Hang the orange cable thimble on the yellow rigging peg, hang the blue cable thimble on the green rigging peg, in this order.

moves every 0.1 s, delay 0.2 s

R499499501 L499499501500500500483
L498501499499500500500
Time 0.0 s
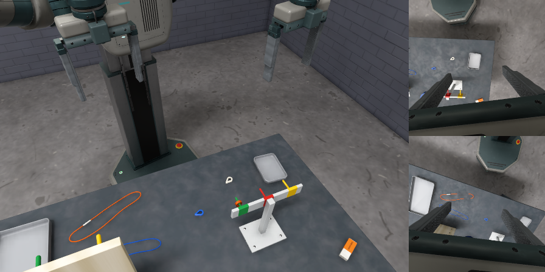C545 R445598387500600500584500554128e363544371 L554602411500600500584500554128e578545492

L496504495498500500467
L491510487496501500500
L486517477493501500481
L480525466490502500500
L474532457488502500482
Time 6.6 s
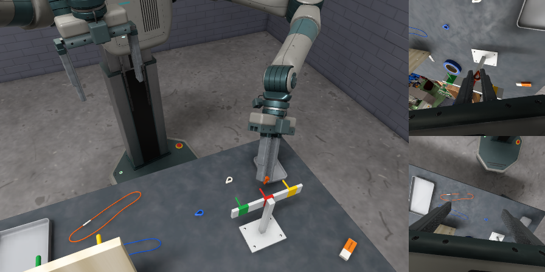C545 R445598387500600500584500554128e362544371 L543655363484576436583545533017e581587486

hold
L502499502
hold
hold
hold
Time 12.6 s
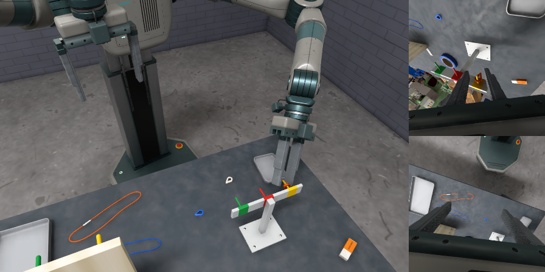C545 R445598387500600500584500554128e363544371 L550656360481574435581549533038e581590486

L478506519505491512500e502503505
L477508511506489515500
L476509504507487517500
L476510501508486518500
L475510499508485519500
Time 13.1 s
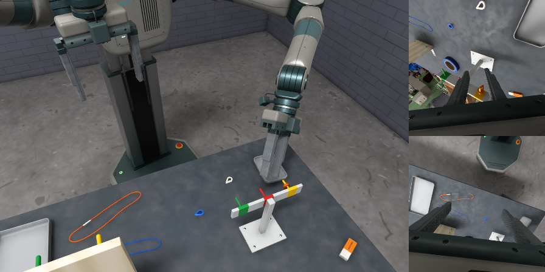C545 R445598387500600500584500554128e363544370 L542658367478574437568558545038e582591489

L476510499509484519500
L477510499509484518500
L477510499509484518500
L476510498509484518500
L477509498509484518500
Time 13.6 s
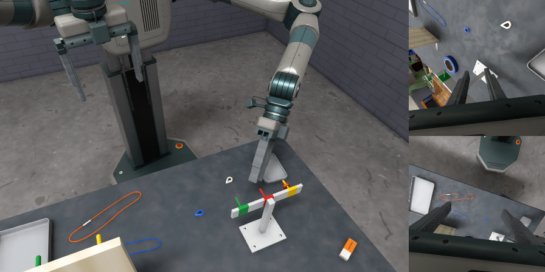C545 R445598387500600500584500554128e363544370 L532663366471575441537566566038e579595485

L477509498510484518500
L477510498510485518500
L478510498511484517500
L478510498511484517500
L477510498511484517500
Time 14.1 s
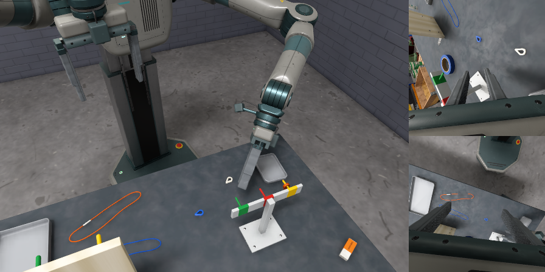C545 R445598387500600500584500554128e363544370 L524667364466576444508562578038e576600481

L478510498511484517500e489510486
L478510498511485516500
L478510498512485516500
L479511498512484516500
L478511498513484516500
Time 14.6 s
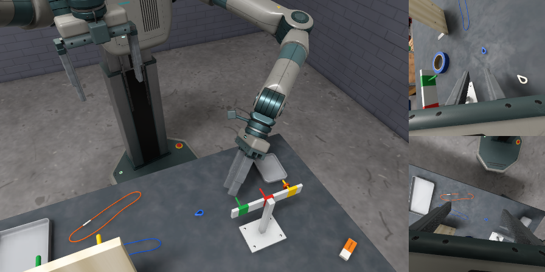C545 R445598387500600500584500554128e363544371 L514672363459576449475545586038e572603476

L479511498513484516500
L479510498513484516500
L479511498513484515500
L479511498513485515500
L481510498512486513500
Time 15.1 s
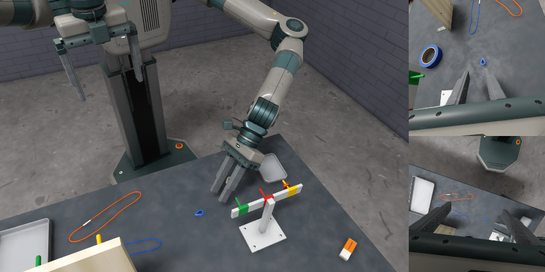C545 R445598387500600500584500554128e363544371 L507676362454575452450523584038e568608472

L483508498511488512500
L487506499509490509500
L490504500506493506500
L495502501
L498501501501498502500
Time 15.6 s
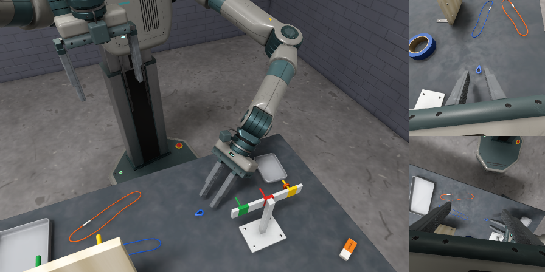C545 R445598387500600500584500554128e363544371 L500680361450574456436502576038e564611468

hold
hold
L500498501500500500500
hold
L499500500500500500497
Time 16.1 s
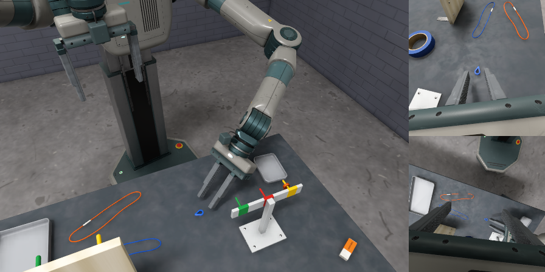C545 R445598387500600500584500554128e363544371 L500680360449574456434500575038e564612468

L496503498
L493507495500500499496
L489512492
L487516491
L488518491500499500500
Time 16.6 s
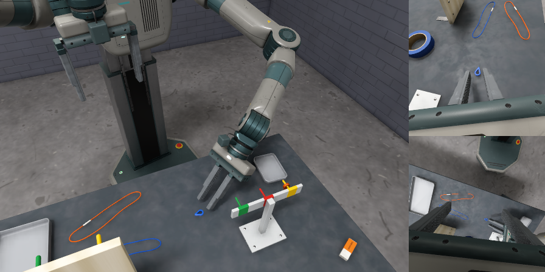C545 R445598387500600500584500554128e363544371 L498682359450574456434500575031e562612466

L490515494
L495511496
L497506499500500500497
L499502500
hold
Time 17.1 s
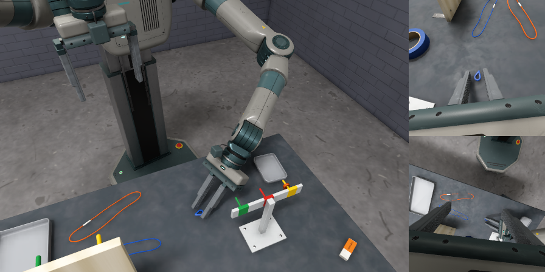C545 R445598387500600500584500554128e363544371 L495688356450574456434500575028e557616463

hold
L500499501499500500481
hold
L500499502
hold
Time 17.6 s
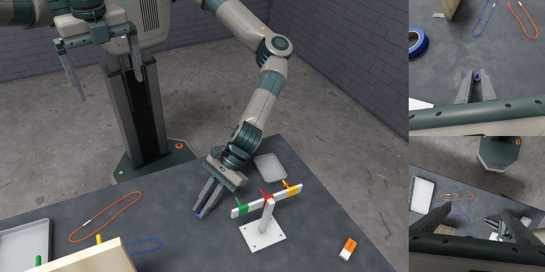C545 R445598387500600500584500554128e363544371 L494688356450574456434500575017e557617463

hold
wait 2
L500496501
L500493501499500499500
L502488501497502497500
L503484501494504494500
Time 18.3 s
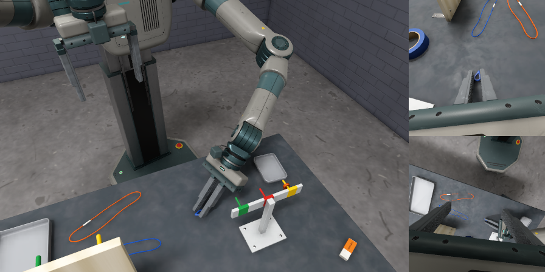C545 R445598387500600500584500554128e363544371 L494688356450574455434501575017e557616463

L505482501490508491500
L506482501487510488500
L508483501485512486500
L509484500484512485500e510485504
L508484500485513485500
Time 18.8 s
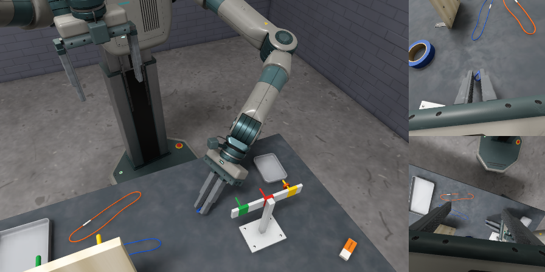C545 R445598387500600500584500554128e363544371 L496682355455574450443519580017e561611465

L508485501485513484500
L508484500485513483500
L508485501485512483500
L508484500485512483500
L509485501486512482500
